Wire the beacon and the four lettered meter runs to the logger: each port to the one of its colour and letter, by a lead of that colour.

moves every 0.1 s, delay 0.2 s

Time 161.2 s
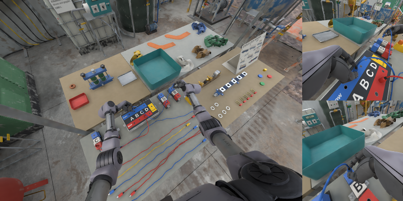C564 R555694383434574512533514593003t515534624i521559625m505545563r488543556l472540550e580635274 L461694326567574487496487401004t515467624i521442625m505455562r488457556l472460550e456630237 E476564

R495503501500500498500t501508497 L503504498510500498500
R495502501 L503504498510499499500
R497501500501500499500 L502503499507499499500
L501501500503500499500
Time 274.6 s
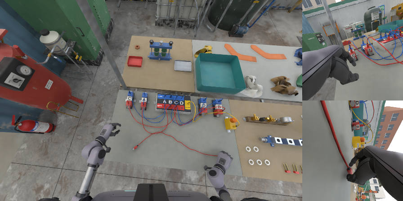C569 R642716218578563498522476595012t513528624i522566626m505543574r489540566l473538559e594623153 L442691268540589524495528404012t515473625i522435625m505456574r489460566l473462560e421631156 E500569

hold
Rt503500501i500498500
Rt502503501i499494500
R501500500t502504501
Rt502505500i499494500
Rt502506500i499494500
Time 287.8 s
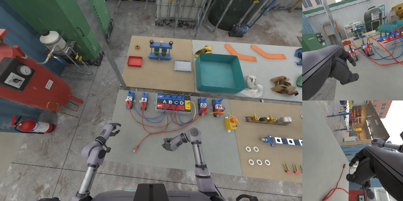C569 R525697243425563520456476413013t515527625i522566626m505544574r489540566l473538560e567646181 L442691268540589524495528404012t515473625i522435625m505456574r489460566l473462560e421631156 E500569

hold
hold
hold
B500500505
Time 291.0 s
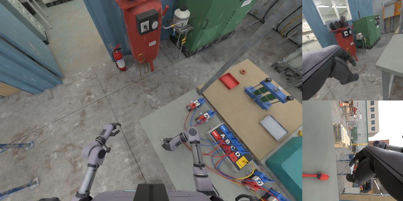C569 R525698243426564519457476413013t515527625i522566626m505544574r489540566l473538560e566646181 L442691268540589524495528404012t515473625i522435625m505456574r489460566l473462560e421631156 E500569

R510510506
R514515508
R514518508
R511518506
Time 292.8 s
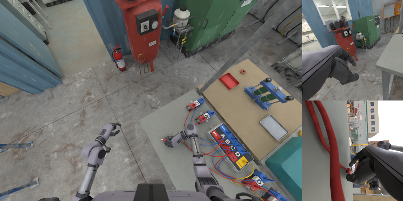C569 R531716247425564519458476412012t514528624i522566626m505544574r489540566l473538560e568648193 L442691268540589524495528404012t515473625i522435625m505456574r489460566l473462560e421631156 E500569

R499502499500500500500t503497501
Rt504497501
hold
Rt504500501i500497500
R499501500t503504501i500494500
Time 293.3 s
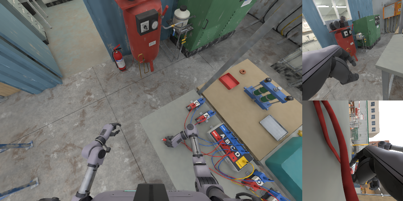C569 R532716247425563520458477412010t512529624i522565626m505544574r489540566l473538560e568648193 L442691268540589524495528404012t515473625i522435625m505456574r489460566l473462560e421631156 E500569

hold
R498500499t502505500i499494500
Rt502506500i499494500
Rt502503499i500498499
R500499500t503513496i499488495m500500499r500500499l500500499
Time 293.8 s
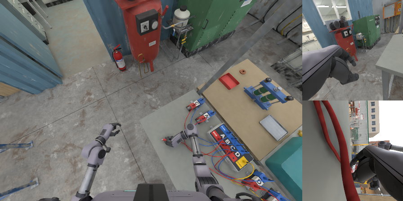C569 R531716247425564519458477412005t513532625i522560626m505544574r489540566l473538560e568648193 L442691268540589524495528404012t515473625i522435625m505456574r489460566l473462560e421631156 E500569

R500497500t504523491i498478489m500500497r500500497l500500497
R501494499
R506489495501499498500t503513496i499486495m500500497r500500497
R512484490501498495500m500500497r500500497l500500498
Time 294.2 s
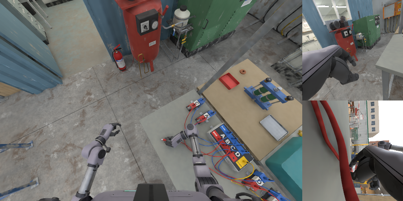C569 R531715247425564519458477412001t512535624i521558625m505544572r489541564l473538558e569648193 L442691268540589524495528404012t515473625i522435625m505456574r489460566l473462560e421631156 E500569

R523481479502496490500m500500497l500500498
R531481470503494486500m500500497r500500497l500500498
R538483463503493483500t505514496i499485494m500500497r500501497l500500498
R541485460503493480500t505517494i499482492m500500497l500501498
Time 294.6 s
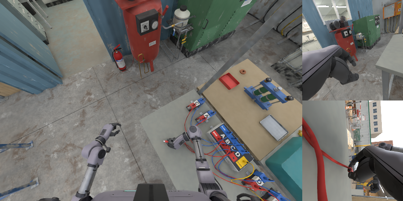C569 R540708239433572518460485410001t512535624i521559626m505544568r489541560l473538555e574645182 L442691268540589524495528404012t515473625i522435625m505456574r489460566l473462560e421631156 E500569

R544488460503492479500t505520492i498479490m500500497r500501498l500501498
R544489461502492479500t505523491i498477489m500500497r500501498l500501498
R545490463502491479500t506525489i498474487m500501498l500501498
R547491464502491477500t507528488i498472485m500501498r500501499
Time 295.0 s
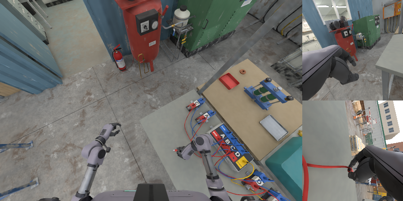C569 R556704225451586515467498406001t512535624i521558625m505544565r488542557l473539553e584635165 L442691267540589523495528404012t515473625i522435625m505456574r489460566l473462560e421631156 E500569

R547492467502490477500r500501499l500501499
R548492469502490477500
R549492473503489477500t510526489
R550492476503488476500
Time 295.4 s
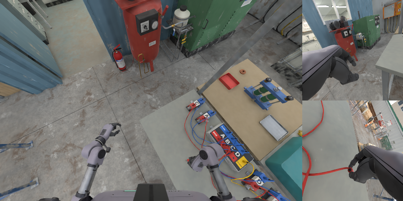C569 R576700211479597514481510402000t510536623i521558625m505545563r488543556l472540551e590624153 L442691268540589524495528404012t515473625i522435625m505456574r489460566l473462560e421631156 E500569

R551492480503487476500
R550492485504486476500
R552492491504485476500
R552492495505484476500
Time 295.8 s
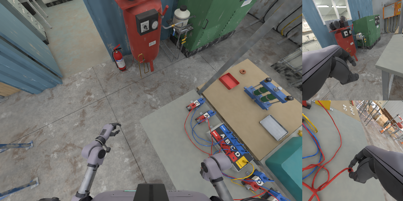C569 R598697202508598517502517402000t510536623i521558625m505545563r488543556l472540551e592615144 L442691268540589524495528404012t515473625i522435625m505456574r489460566l473462560e421631156 E500569

R551493501505484477500
R553493506506483477500
R553494513506482478500
R551495518506482480500t511527488
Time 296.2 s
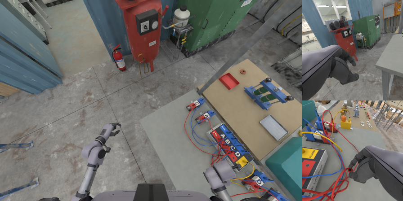C569 R620693202533590529530519406000t510536623i521558625m505545563r488543556l472540551e596608141 L442691267540589524495528404012t515473625i522435625m505456574r489460566l473462560e421631156 E500569

R546499522505484484500
R538502522504488488500
R528505518503493493500
R519506513502497496500
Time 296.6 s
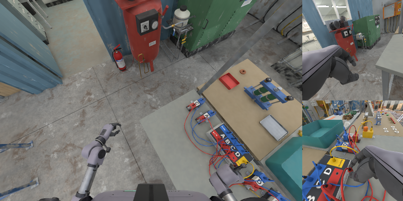C569 R640691210545577545555515418000t511536623i521558625m505545563r488543556l472540551e605606145 L442691267540589524495528404012t515473625i522435625m505456574r489460566l473462560e421631156 E500569

R511504507
R504502504t509520493i498478490
R501501501500500500500t509512496i499486494l500500499
hold
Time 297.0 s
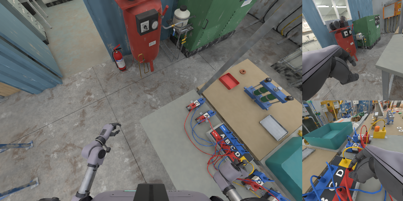C569 R647692215547573549560514421001t511536624i521558625m505545563r488543556l472540551e607607148 L442691268540589524495528404012t515473625i522435625m505456574r489460566l473462560e421631156 E500569

Rt507513496
Rt504513496
hold
hold
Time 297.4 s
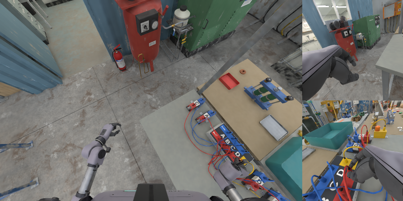C569 R647693215547573549560514421003t516534624i521558625m505545563r488543556l472540550e607608148 L442691268540589524495528404012t515473625i522435625m505456574r489460566l473462560e421631156 E500569

hold
R502502501500500503500
R503504503500500507500t502514496i499486495l500500501
R504504504499500507500
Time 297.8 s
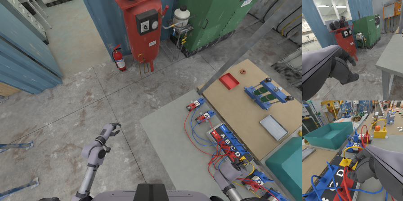C569 R647693215546574549560515421003t516533624i521558625m505545563r488543556l472540550e607607149 L442691268540589524495528404012t515473625i522435625m505456574r489460566l473462560e421631156 E500569

R502504503499500506500
R500505502
R500504500
R500504500
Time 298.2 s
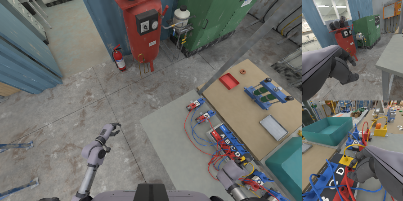C569 R648695216540578548558519421003t514534624i521558626m505545563r488543556l472540551e612605151 L442691268540589524495528404012t515473625i522435625m505456574r489460566l473462560e421631156 E500569

R500505500
R500505500
R499505499
R499506499t502517494i499484493
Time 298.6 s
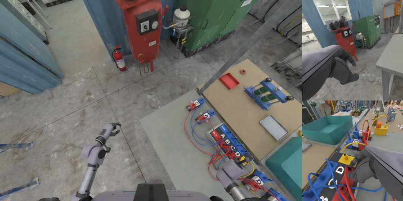C569 R648697216540578548558519421003t515533624i521558626m505545563r488543556l472540551e610607151 L442691268540589524495528404012t515473625i522435625m505456574r489460566l473462560e421631156 E500569

R499506500t502520493i499481492
Rt502523492i498478490
Rt503525490i498476488
Rt504528488i498474486
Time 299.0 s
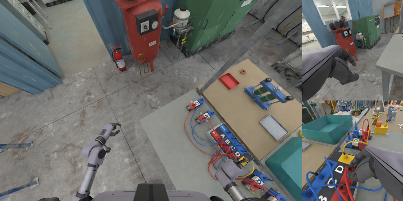C569 R648698217540578548559519421002t514534624i521557625m505545563r488543556l472540551e609608151 L442691268540589524495528404012t515473625i522435625m505456574r489460566l473462560e421631156 E500569

Rt505529488i498473486
R500503499i498474486
Rt507531486i498472484
R502503499500500503500t507532485i498471483
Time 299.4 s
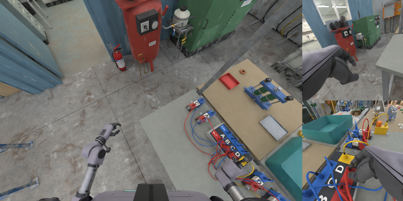C569 R648698217540578549558519421002t512534624i521557625m505545563r488543556l472540551e609608151 L442691268540589524495528404012t515473625i522435625m505456574r489460566l473462560e421631156 E500569

R503503499500500506500t507533485
R502507499500500505500
R498512499
R495516499
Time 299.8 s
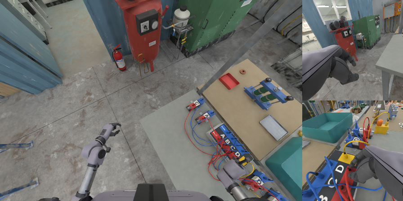C569 R648698217536579549558522421001t511534624i521556624m505545563r488543556l472540551e612605152 L442691268540588524495528404012t515473625i522435625m505456574r489460566l473462560e421631156 E500569

R495517499
R495516500
R498509505
R503501506
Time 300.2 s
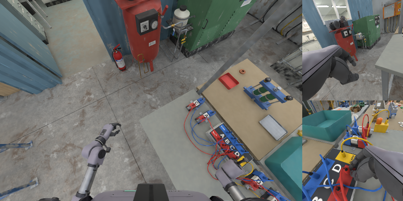C569 R647702215536580549557522421000t513542622i521552622m505545563r488543556l472540551e608609151 L442691267540589523495528404012t515473625i522435625m505456574r489460566l473462560e421631156 E500569

R505494505
R506492505t506522489i498477487
Rt506512494i499482491
Rt504488506i501511504m500499510r500497509l501498507
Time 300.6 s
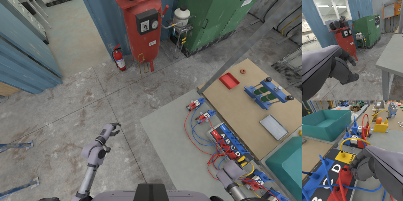C569 R648700215536580548557522421000t511550619i521549622m505545563r488543556l472540551e611606152 L442691267540589524495528404012t515473625i522435625m505456574r489460566l473462560e421631156 E500569

Rt504491506i501511504m500499512r501497511l501497509
Rt504494505
R501500504t504482504
R502500502t505474503i501505500
